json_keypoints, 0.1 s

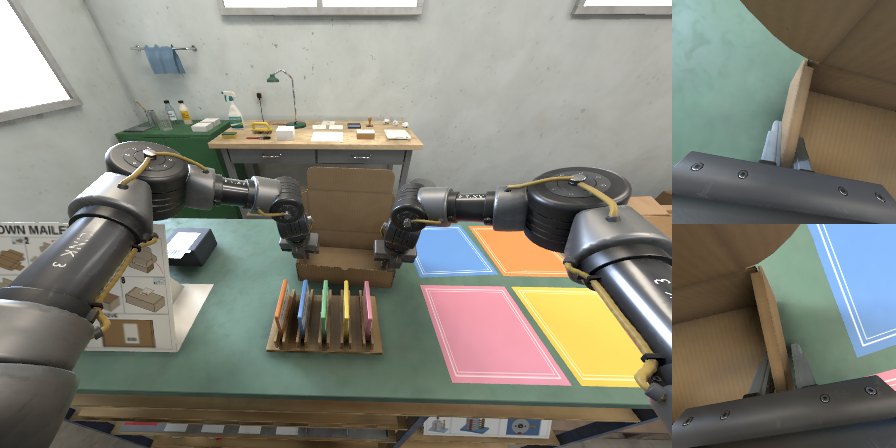R 631 -107 24, 34 -1 -94, 1 -100 1, 22. L 642 164 24, 36 1 -93, 1 -100 -1, 9. Base. Head 6 38. Camera 135 9 560, 78 8 -62, 10 -99 0
{"right": {"points": [589.4, -106.4, 136.3, 630.3, -86.4, 23.3, 630.8, -128.0, 23.8]}, "left": {"points": [598.2, 162.6, 135.5, 642.1, 149.4, 23.7, 641.8, 178.2, 23.8]}, "base": [0.0, 0.0, 0.000], "head": [0.104, 0.664]}

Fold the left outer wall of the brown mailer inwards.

{"right": {"points": [589.5, -106.3, 136.0, 631.3, -84.6, 23.2, 632.0, -130.9, 24.1]}, "left": {"points": [596.6, 163.7, 130.2, 642.7, 155.1, 19.3, 642.6, 175.1, 19.6]}}
